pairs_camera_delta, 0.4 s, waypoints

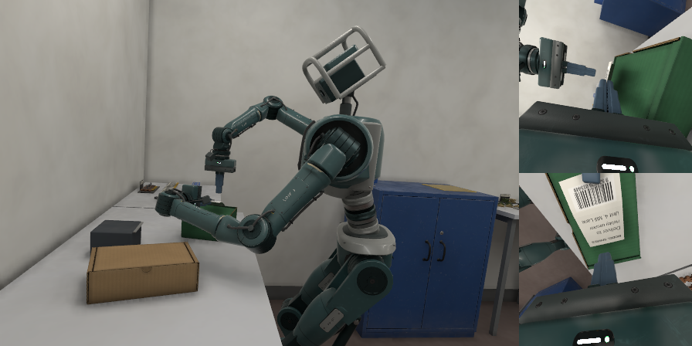R -155 65 1274, -8 99 12, -99 -9 14, 0. L -184 99 1165, 41 4 91, -10 99 0, 0. Base. Camera 379, 8 -99 -12

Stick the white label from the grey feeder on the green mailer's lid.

R: position x=-16 y=+48 z=-12 rotation rx=+0.1 ry=-1.0 rz=-0.1 grip=+1 | L: position x=-6 y=+27 z=+5 rotation rx=+0.0 ry=-0.5 rz=+0.0 grip=+1 | base forward=+0 left=+0 turn_left=+0.0
